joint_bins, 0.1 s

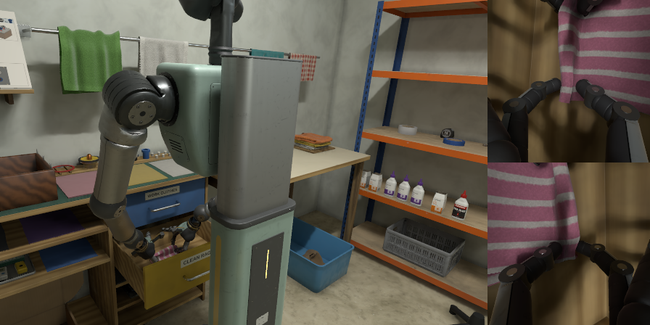R joints 10 16 -34 57 -18 -20 46, 523 -134 448, 46 32 -83, 88 -1 48, 15, tips 0 -17 145, 23 99 132, 0 16 147, -23 101 130. L joints 25 8 -67 39 -12 1 71, 518 -24 447, 40 -56 -73, -88 -1 -48, 17, tips 0 18 145, 23 -103 129, 0 -17 147, -23 -100 131. Torso joints 675. Base. Camera -666 552 1286, 71 -65 -29, -66 -75 6

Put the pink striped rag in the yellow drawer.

126 128 127 129 132 132 126 44 128 128 128 128 128 128 128 128 128 128 129 127 127 128 127 129 133 129 125 47 128 128 128 128 128 128 128 128 128 128 128 128 128 128 128 128
